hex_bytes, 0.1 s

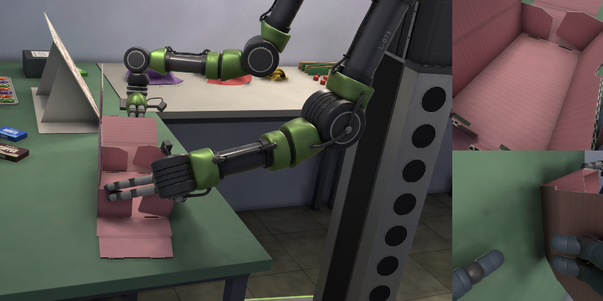R -173 606 1454, 13 57 -81, 8 -82 -57, 45, tips 0 -32 129, 12 30 130, -12 30 130. L -99 595 1163, -52 54 66, 80 4 59, 126, tips 0 78 145, 12 -106 126, -12 -103 128. Base. Camera 650, 5 38 92, 99 -13 0

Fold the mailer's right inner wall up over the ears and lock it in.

7EF88981D7B08147F1A4A800800800800800800800800800800800800800800800000800800800800800800800800800800800800
